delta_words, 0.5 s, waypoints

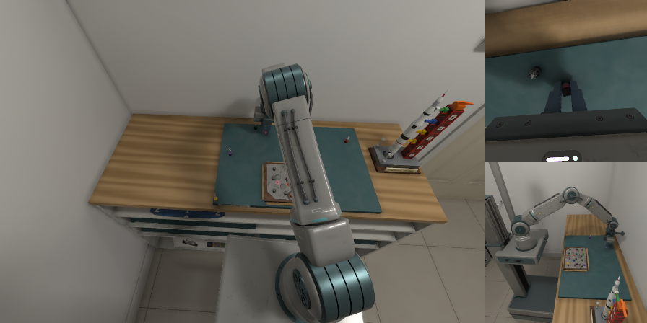R 104 715 675, 0 100 0, 99 0 -10, 14. Base. Camera 756, 0 82 57, 100 0 0

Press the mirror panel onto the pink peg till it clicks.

R right 10 up 31 near 84 ccw 9 close 14
